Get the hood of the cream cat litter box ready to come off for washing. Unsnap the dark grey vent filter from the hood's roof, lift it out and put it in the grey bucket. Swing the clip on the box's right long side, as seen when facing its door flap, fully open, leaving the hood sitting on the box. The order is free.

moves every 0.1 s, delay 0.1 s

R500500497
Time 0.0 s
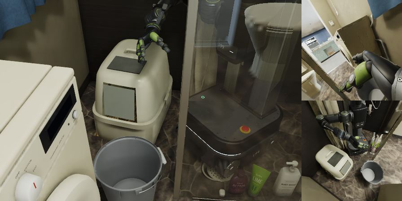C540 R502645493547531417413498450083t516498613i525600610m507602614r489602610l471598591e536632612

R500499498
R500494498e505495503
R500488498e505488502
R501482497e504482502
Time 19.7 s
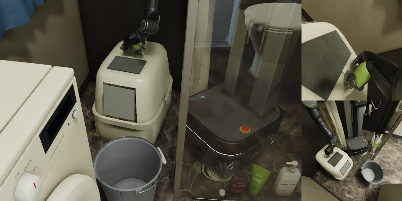C540 R475699582509596526406500534021t518525597i520575598m506550571r488546564l474544558e514586593

hold
hold
R500502500
R500504500
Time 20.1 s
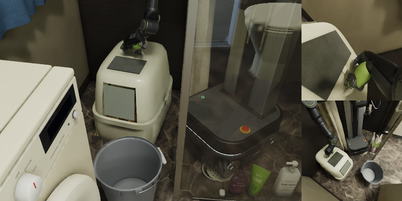C540 R475699582509596526406500534021t518525597i520575598m506550571r488546564l474544558e514586593

R500506500500501500500
R500506500
R500506499
R500506499500501501500
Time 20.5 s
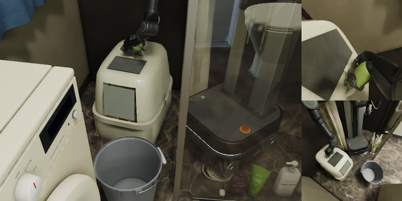C540 R475701583509596526406500535021t518525597i520575598m506550571r488546564l474544558e513587591

R500506500
R500506500
R500506499
R500506499
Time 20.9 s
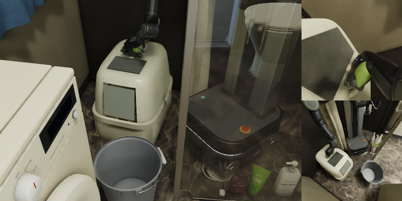C540 R475704583509596526407499535021t518525597i520575598m506550571r488546564l474544558e512589589

R500505499
R499505500
R499505500
R500500499
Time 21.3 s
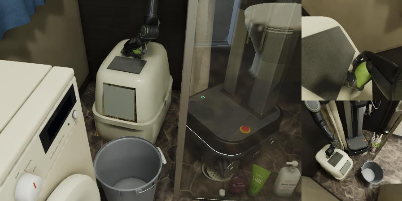C540 R475706583508596526407499536021t518525597i520575597m506550571r488546563l474544558e512590588

hold
hold
hold
Ri499500500
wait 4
Rt500503501i500497500
Rt500505501i501495500
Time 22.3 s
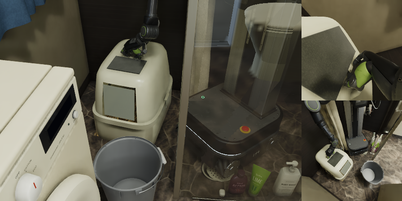C540 R475706583509596526407499535021t518525597i520575598m506550571r488546564l474544558e512590588

Rt500504500
Rt500503500i501495500
Ri500495500
Rt500502500i500495499
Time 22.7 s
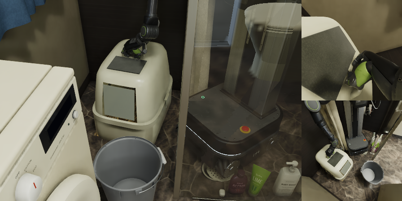C540 R475706583509596526407499535013t518530598i521570598m506550571r488546564l474544558e512590588

Rt500502500i501495499
R500501499t500498500i501495499
Rt500501499i500497499
R500502499t500503498i500497498m500500498r500500498l500500498
Rt501506498i501496498m500500497
R500502499t501506498i501495498r500500498
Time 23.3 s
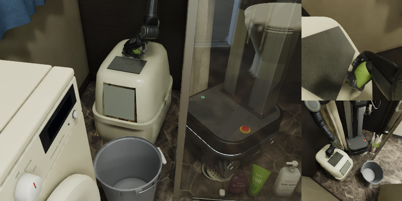C540 R475706583509596526407499536011t518530597i521566597m506550570r488546563l474544558e512590588

Ri501493497m500500497r500500498l501500498
Rt501506497r500500498
Rt501507497i501492497m500500497r500500498l500500498
hold
Rt502508496i502491496m500500498r500500498l500500498
Rm500500498r500500498
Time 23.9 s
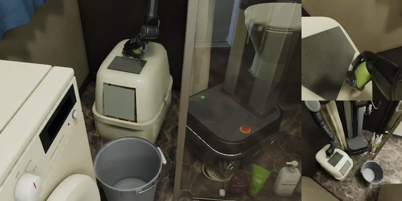C540 R475706583509596526407499536010t518532597i521567598m506550565r488546559l474544554e512590588

Rt502509495i502490495m500500498r500500498l500500498
R499500499
R499498499501500500500m500500498r500500498l500501499
R499495499503500499500
R500491499504500499500
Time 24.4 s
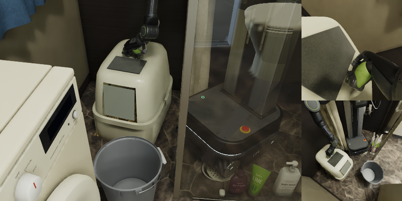C540 R475705583509596527407499536010t519532598i521567598m506550562r488546557l474545552e512590588

R500488498505500499500
R499486498507500498500
R499485498507500498500
R500485501507500498500
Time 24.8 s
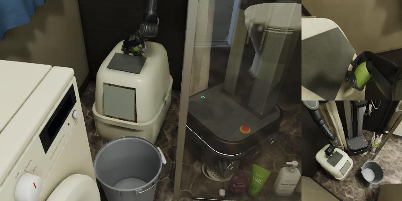C540 R475699582511593534406498535010t519532598i521567598m506550561r488546556l474545552e512588588

R502488506
R503492509
R504495513498500500500
R505497515496500501500
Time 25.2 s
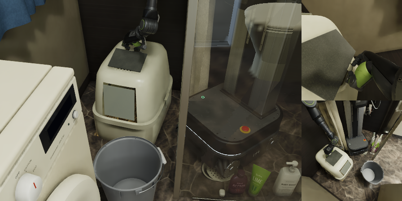C540 R476694585512592538406498535010t519532598i521567598m506550561r488546556l474545552e513585592

R506499516496500501500
R505501517496500502500
R505502516497500501500
R504502513497500501500
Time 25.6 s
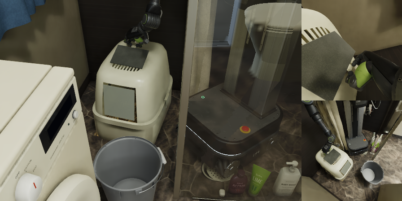C540 R478694593511594532406498535010t519532598i521566598m506550561r488546556l474545552e520583600

R503503510
R502504507498500501500
R501504504
R500503502
